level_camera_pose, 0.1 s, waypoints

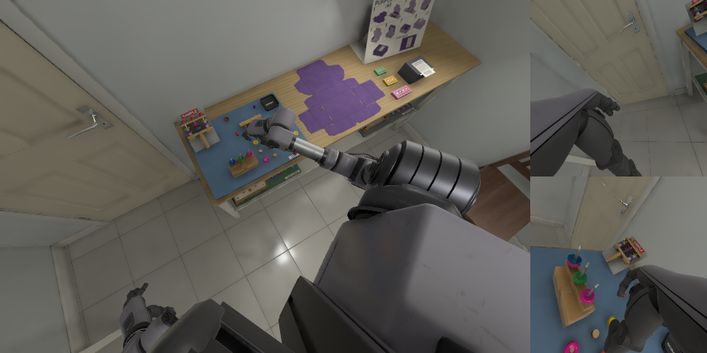R -38 751 415, 0 100 0, -91 0 42, 24, tips 16 19 108, 23 73 109, 5 43 75, -11 40 66, -27 38 59. L -346 695 -182, 0 100 0, 86 0 -51, 96, tips 15 12 123, 26 -105 124, 5 -106 125, -16 -106 122, -40 -102 103. Base. Camera 1710, 0 95 32, 100 0 0
R491688354500600500409500542024t500500500i500500500m500500500r500500500l500500500 L413674204500600500586500449096t500500500i500500500m500500500r500500500l500500500 B500500500

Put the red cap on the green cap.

R501700362500600500409500541025r500500499l500500499 B499500500
